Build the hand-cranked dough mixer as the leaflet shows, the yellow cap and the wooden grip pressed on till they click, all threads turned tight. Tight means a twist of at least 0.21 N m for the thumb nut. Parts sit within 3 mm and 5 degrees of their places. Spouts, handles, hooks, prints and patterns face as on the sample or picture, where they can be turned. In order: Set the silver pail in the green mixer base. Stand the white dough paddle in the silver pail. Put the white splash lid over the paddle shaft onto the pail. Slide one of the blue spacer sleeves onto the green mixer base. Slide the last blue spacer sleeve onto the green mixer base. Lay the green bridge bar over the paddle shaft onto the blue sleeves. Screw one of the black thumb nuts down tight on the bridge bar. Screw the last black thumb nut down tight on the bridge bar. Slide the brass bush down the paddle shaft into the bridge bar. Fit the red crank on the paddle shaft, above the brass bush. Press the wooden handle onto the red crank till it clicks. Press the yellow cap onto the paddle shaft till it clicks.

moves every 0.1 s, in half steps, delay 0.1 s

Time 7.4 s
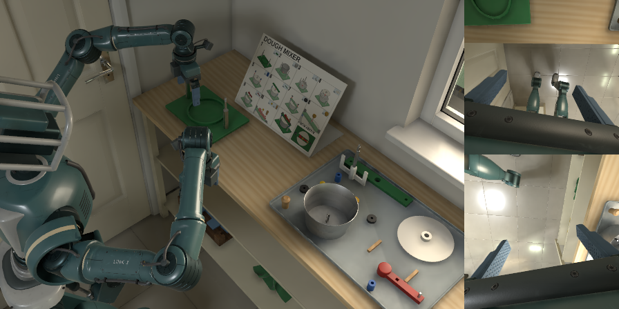C547 R476768458500600500554500584110e469739387 L462760558501600500546500411110e388719560

B514489530
B518486539
B522483547
B526481554
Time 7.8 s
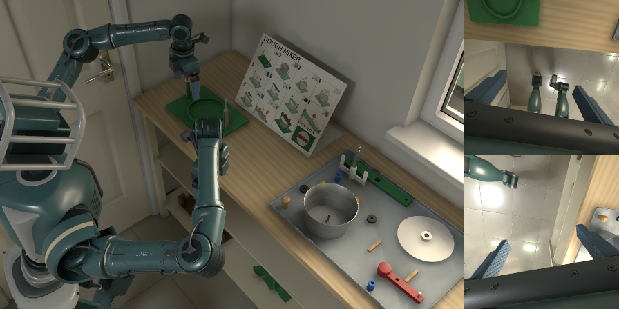C547 R484768469500600500544500590110e485739398 L459760567501600501556500417110e385719561

R502500500 B530478561
B533476568
B535475572
B537474576
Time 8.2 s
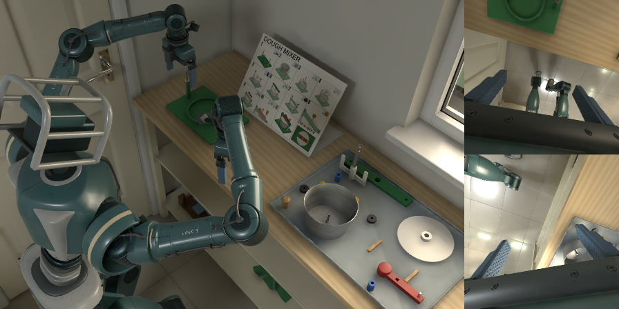C547 R497768491499600500526500597110e511738422 L453760582501600501571500430110e381719561

B538472580
B539472582
B540472582
B540472580
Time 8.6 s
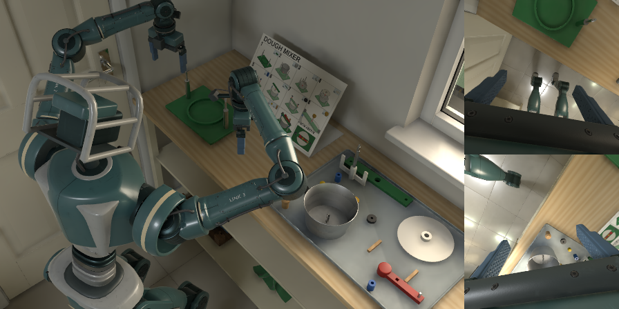C547 R505768520499600500502500600110e535738457 L440760598501600501586500449110e376719561

B539472580
B537474577
B535475573
B532476568
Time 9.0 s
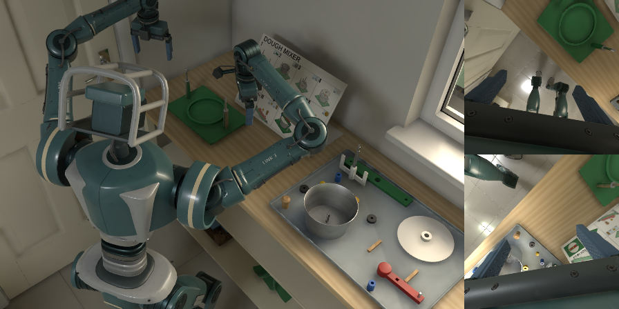C547 R505768549499600500478500598110e550738494 L425760610500600501595500470110e371719559

B530478562
B527480556
B522483547
B518486539
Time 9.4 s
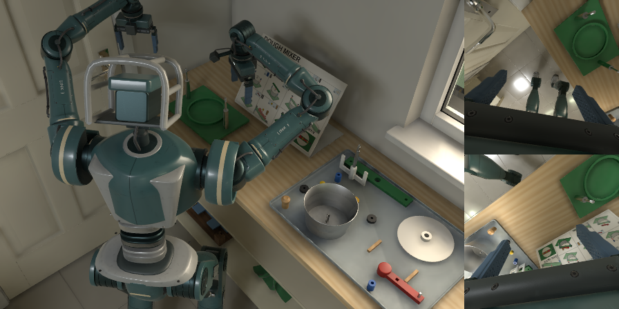C547 R502768571499600500462500593110e555738524 L412761617500600501599500487110e368719557

B514489530
B510492521
B505496512
hold
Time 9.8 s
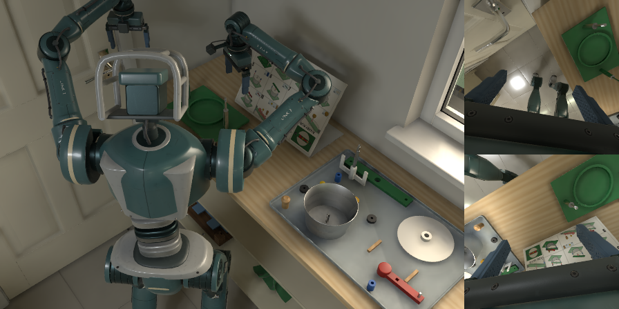C547 R499768579499600500456500590110e556738536 L407761619500600501600500494110e366719556

hold
hold
hold
hold
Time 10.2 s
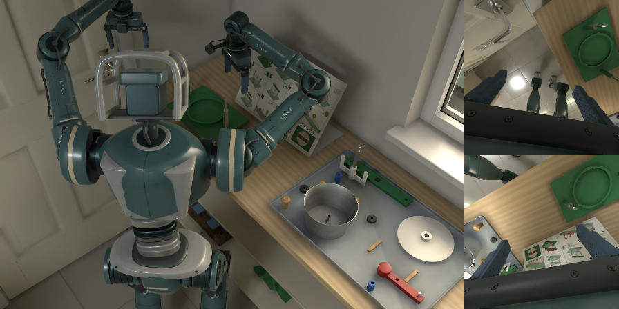C547 R499768579499600500456500590110e556738536 L407760618500600501600500494110e366719556

hold
R519506494500508500460e512496482 L494500481
R541516489498516500460e526498465 L487500459
R560522481498522500460e537512455 L483498438
R574526477498526498460e543524451 L479498426
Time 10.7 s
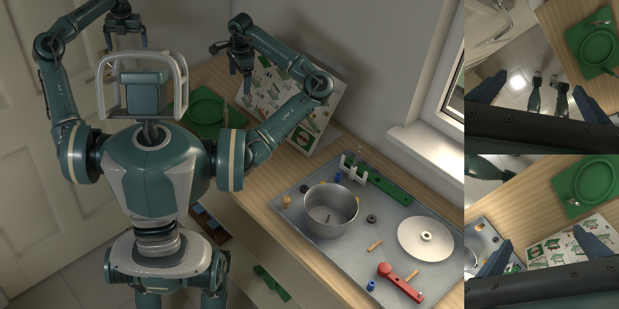C547 R505770577499600499463501593091e561739530 L405760613500600501600500494110e359717551

R587532472498532498460e545530440 L474500414
R593536469496536498460 L471500405
R594536463496538498463 L468500401
R590534461496536498500 L471498407e441502444
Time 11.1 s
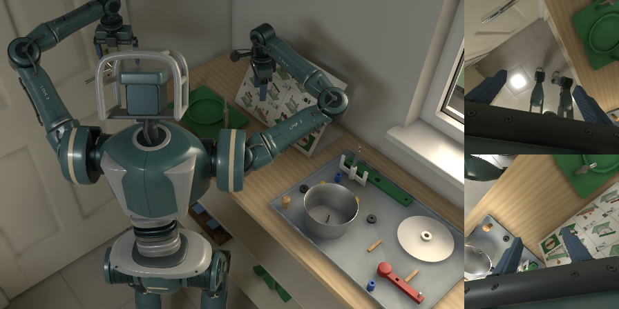C547 R521776572500600497483502599060e568745520 L400761596500600501600500494110e348716543

R588536458496536498500 L474500418e452502449
R587536454496538500500 L478500430
R583536450496538500500 L484498448
R577536449496536500500 L488500463
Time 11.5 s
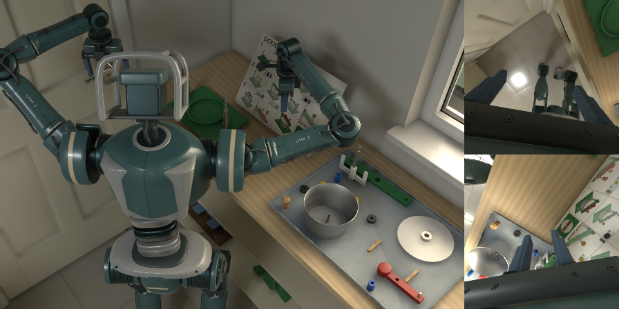C547 R543785562498600495515506599032e577756500 L395761577501600501600500494110e335718531

R574536443496536500500 L494500481
R573536439496536500500
R571536437496538500500
R567536434496538500500
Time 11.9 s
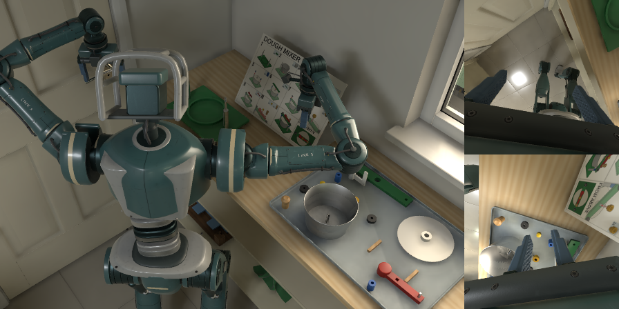C547 R559793550495600493541508591032e578766483 L394760573500600501600500494110e334718529

R562534430496536500500
R562536426496536500500
R557536423496536500500e479518422
R557536419496538502500e472504413
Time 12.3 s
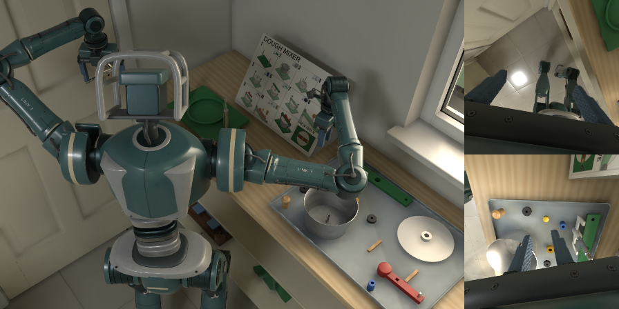C547 R573800535492599492564511576032e574772466 L394760573500600501600500494110e334719529

R553534417496536502500e468486415
R549534418498534502500e464470420
R542532427498530500500e466466431
R533528438498526500500e470462449 Le500500500
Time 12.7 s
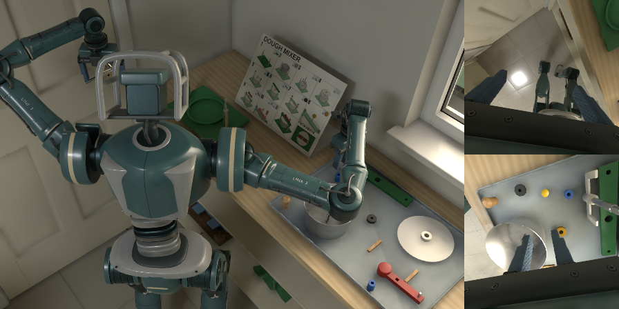C547 R584808517488599492582514556032e567767449 L394760573500600501600500494110e334718529

R523528457498518500500e480466470
R513526476500510500500e488468485
R507516489500504500500
R502506496
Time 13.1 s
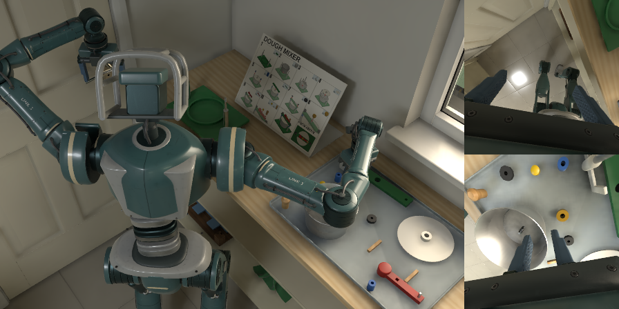C547 R588814509487599493588515546032e564761444 L394761573500600501600500494110e334718529

hold
hold
B499498498
B496493494
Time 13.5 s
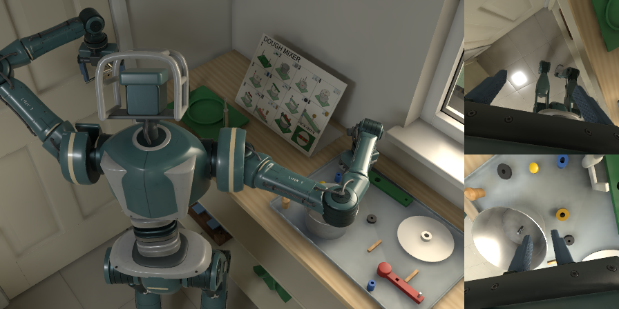C547 R588814509487599493588515546032e564761444 L394760574500600501600500493110e334718529

B493488491
B493487491
B496492494
hold
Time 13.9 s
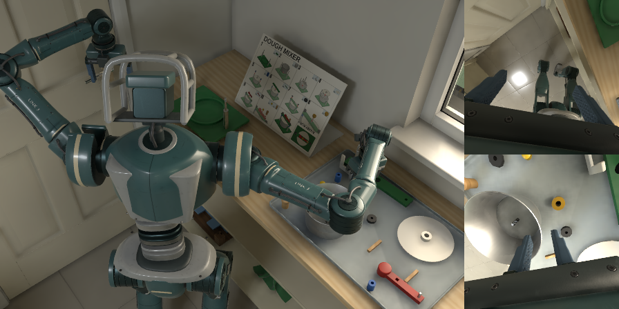C547 R594814502486599494589515544032e568761438 L401760571500600501600500491110e340718529

hold
hold
hold
hold
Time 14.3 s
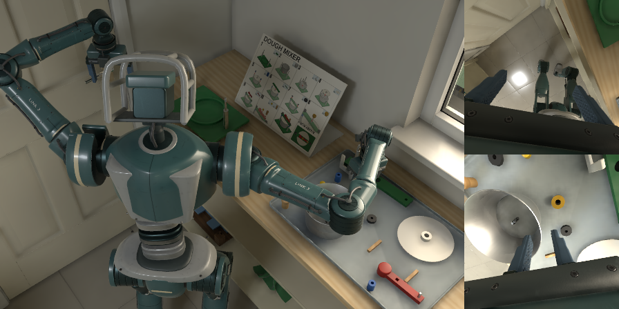C547 R593814503487599494589515544032e568761439 L401760572500600501600500491110e339718529

hold
R492512503
R487526506
R488538503
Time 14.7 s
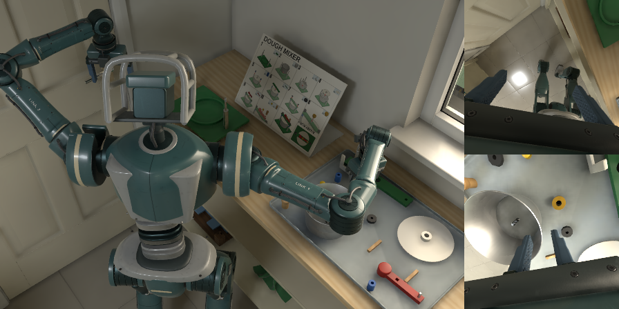C547 R592817503487599493589515544032e568761439 L400760572500600501600500491110e339718529

R490542499
R494542497
R494538497
R496532498
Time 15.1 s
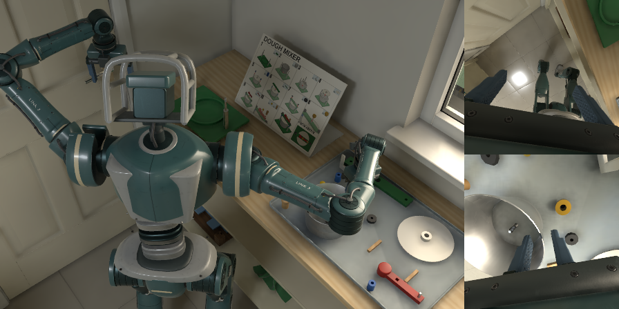C547 R590826503487599493589515544032e567761438 L400760572500600501600500491110e339718529

R496524498e500506500
R498518498e500506500
R498512498e500504500
R500506500e500502500
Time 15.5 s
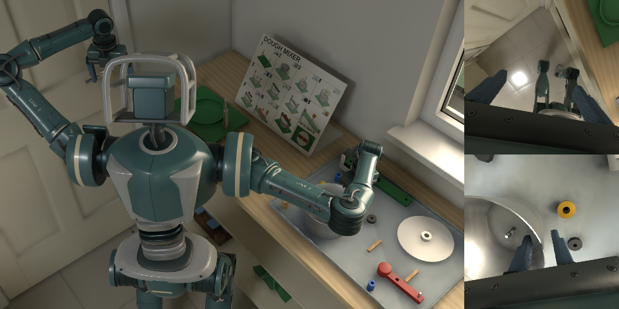C547 R590830502487599493589515544032e567762438 L400760572500600501600500491110e339718529

hold
hold
R500498500500500500468
hold
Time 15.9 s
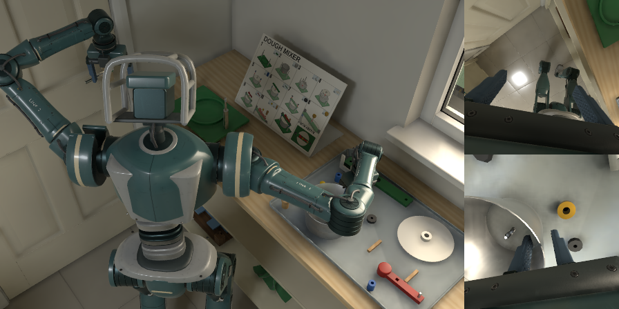C547 R590830503487599493589515544026e568762438 L400760572500600501600500491110e339718529

R500500500
hold
hold
hold
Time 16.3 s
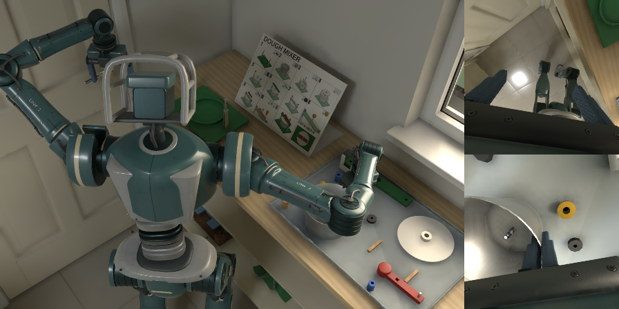C547 R590830503486599493589515544004e568762438 L400760572500600501600500491110e339718529

hold
hold
R496480504
R493460513
R481446528500504500500
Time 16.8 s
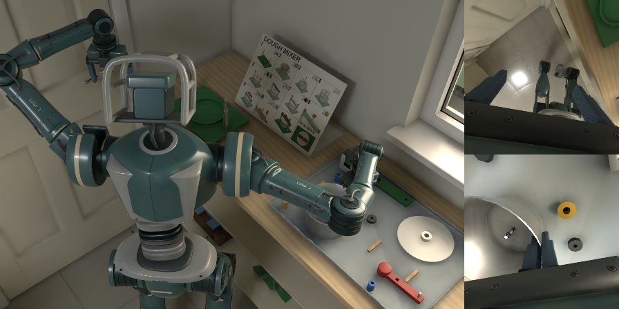C547 R589828503487599494589514544004e567761438 L401760572500600501600500491110e339718529

R469440548498506502500
R459442567498506502500e529506541
R453450578500508502500e535512556
R445456585500510502500
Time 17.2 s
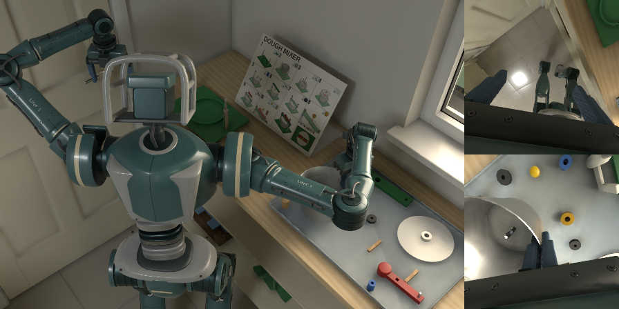C547 R582816514487599494591514540004e573762446 L401760572500600501600500491110e339718529

R443462585500510502500
R441466585500508502500
R439468584500508502500
R439468586500510502500
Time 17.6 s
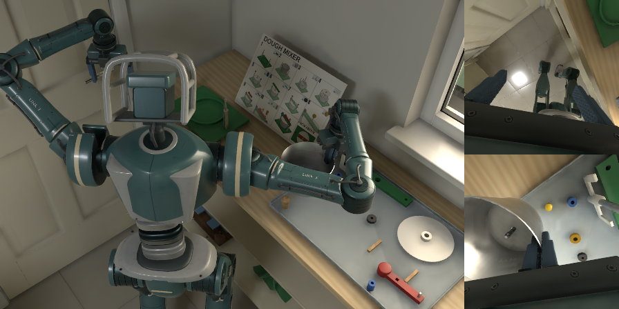C547 R570808532487599495593514533004e580763463 L401760572500600501600500491110e339718529

R439466586498510502500
R439466584498510502500
R437466582500510502500
R437466580500510502500
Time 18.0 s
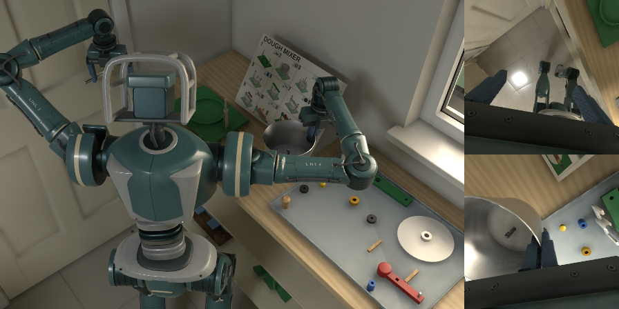C547 R557801550487599495596514526004e583764485 L401760572500600501600500491110e339718529

R435466582500508502500
R435468582500508502500e485492600 Le500500500
R435468580500510504500
R435466578500510504500
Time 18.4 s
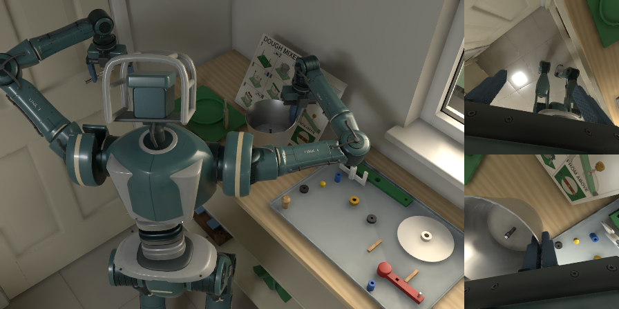C547 R543795568487599496597513519004e579763507 L401760572500600501600500491110e339718529

R433466578500510502500
R433466578500510502500
R432468576500508502500
R430474577500508502500
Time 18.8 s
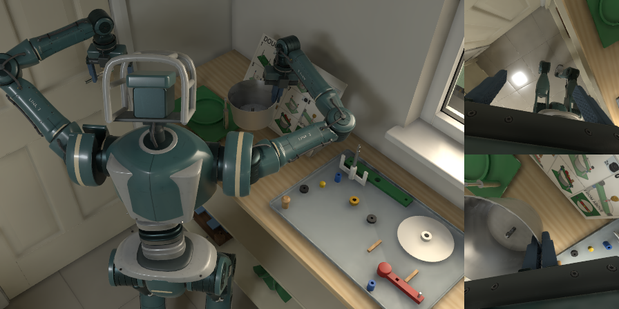C547 R529788584486599497598514511004e569760527 L401760572500600501600500491110e339718529

R428482577500510502500e442470571
R426490575502510502500e441466561
R426494575502510502500e433476562
R426498575500508502500e425486561
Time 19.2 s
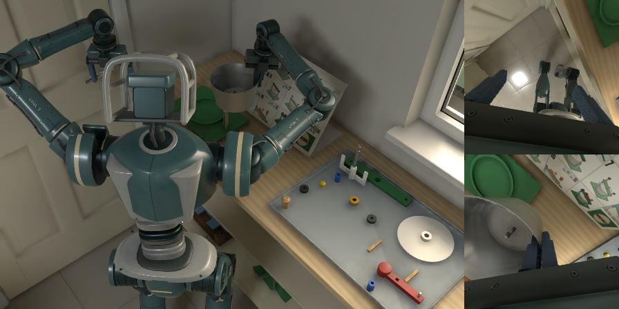C547 R513785601487599498599513504004e555754542 L400760572500600501600500491110e339718529

R426500575500508502500
R431500566502508502500
R440500557502508502500
R453516546500506504500
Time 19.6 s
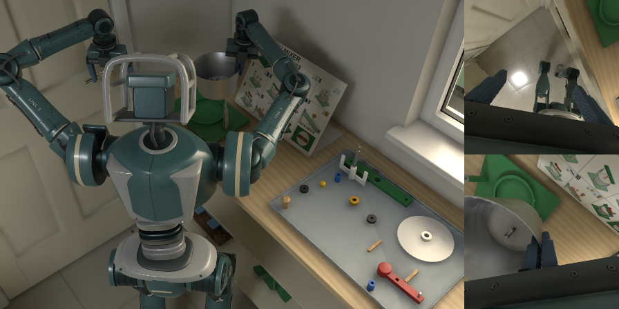C547 R497785615487599499599513498004e537752553 L400760572500600501600500491110e339718529

R462538537500504504500
R469564530500504502500
R474578523
R484580514
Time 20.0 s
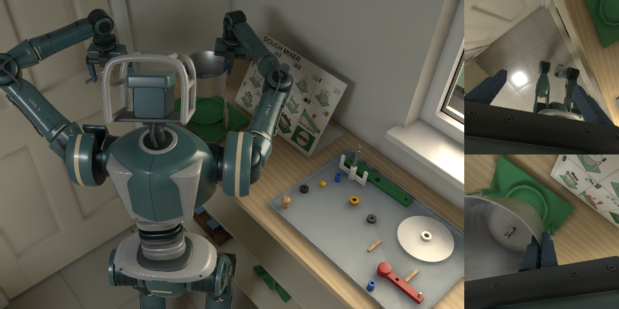C547 R489795623486599499599514494004e529757558 L401760572500600501600500491110e339718529

R495572505
R500554500
R502538498
R500518498
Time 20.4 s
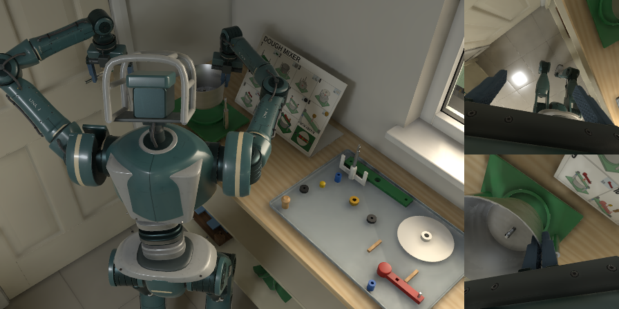C547 R488810624486599499599514494004e529763558 L401760572500600501600500491110e339718529

hold
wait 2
R500496500500502504500
R500498500
R500504500
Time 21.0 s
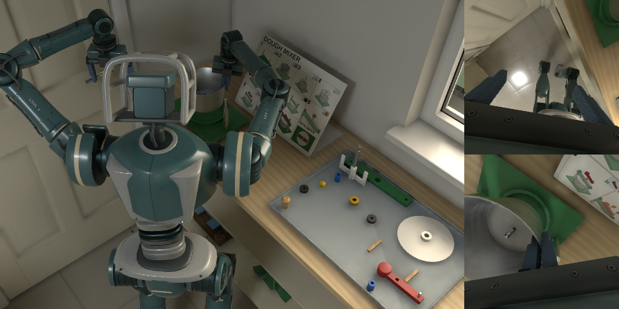C547 R488812624486599500599514493004e530764558 L400760572500600501600500491110e339718529

R500508500
R500510500500500504500
R500508500
R502508500
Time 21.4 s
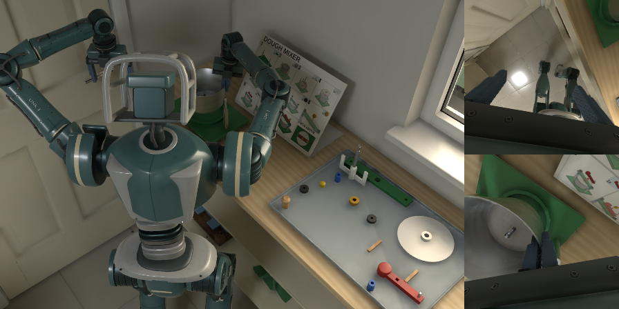C547 R488814624485599500599515493004e530765558 L400760572500600501600500491110e339718529

R502508500
R500508500
R500506502
R500508502500500504500
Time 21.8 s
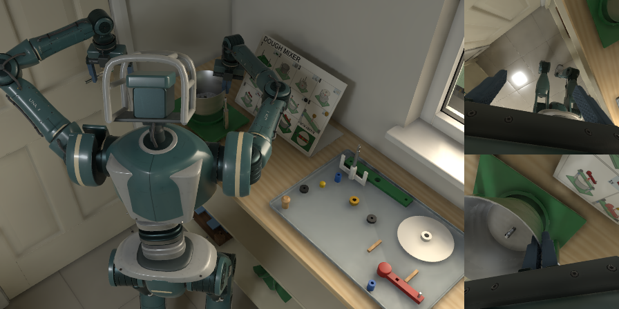C547 R488816624485599500599515493004e530766557 L401760572500600501600500491110e339718529

R500508500
R500508500
R500508500
R500508500
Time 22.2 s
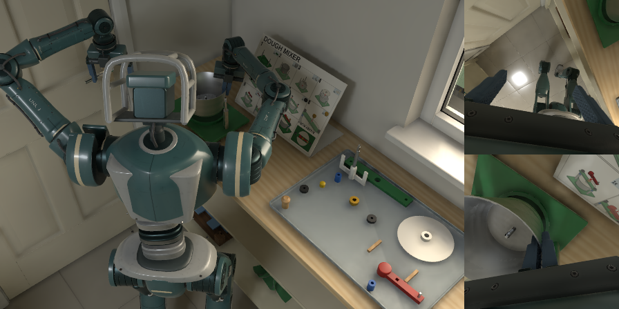C547 R488818625484599500598516493004e531767557 L401760572500600501600500491110e339718529

R502508500
R502508500502500504500
R502508500
R500508500
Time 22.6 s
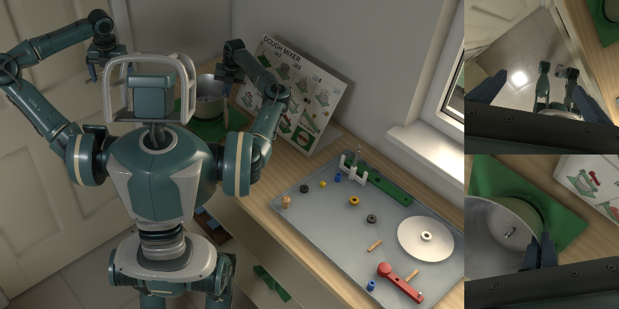C547 R489821625483599501598517493004e532769557 L400760572500600501600500491110e339718529

R500508500
R500510500
R500508500
R498508500
